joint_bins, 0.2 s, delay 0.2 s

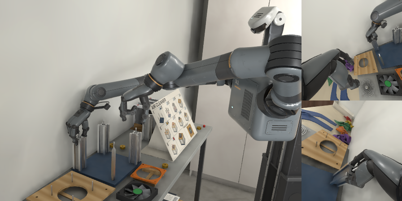R joints 75 29 -67 39 98 -49 -28, 779 -136 151, 0 0 -100, 72 69 0, 12, tips 17 25 124, 25 63 125, 6 45 63, -14 43 57. L joints 121 78 -112 128 76 -51 70, 560 119 353, 0 -1 -100, -98 20 0, 31, tips 17 -13 124, 26 -79 125, 6 -43 74, -13 -40 67. Torso joints 752. Base. Camera 614 1025 697, -12 -95 -29, -99 10 6

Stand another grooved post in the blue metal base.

126 136 124 146 123 132 141 0 128 128 128 128 128 128 128 128 128 128 128 128 128 130 128 129 128 128 128 83 128 128 128 128 128 128 128 128 128 128 128 128 128 128 128 128
